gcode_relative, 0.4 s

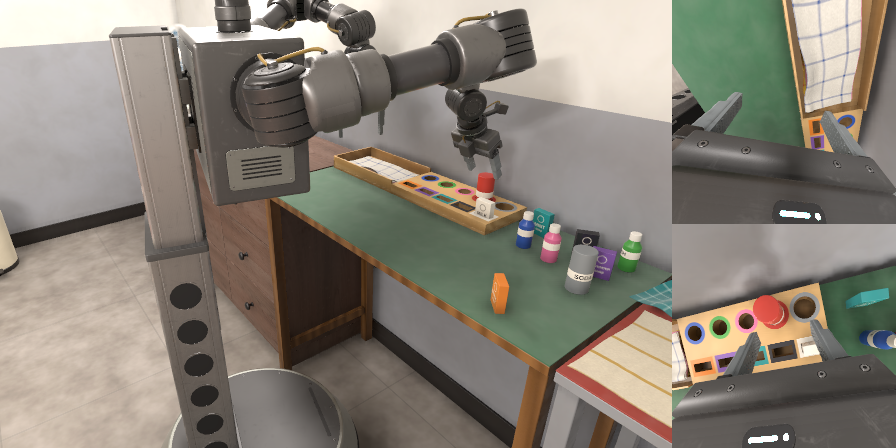R 637 -12 132, 45 13 -88, 27 -96 0, 70. L 437 317 167, 0 0 -100, 99 -16 1, 110. Base. Camera -97 -956 547, 30 84 -44, 94 -34 -2

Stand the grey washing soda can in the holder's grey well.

T1 G91 G1 X-17.7 Y-84.8 Z7.3 A0.1 B-0.1 C-1.6 S70.3
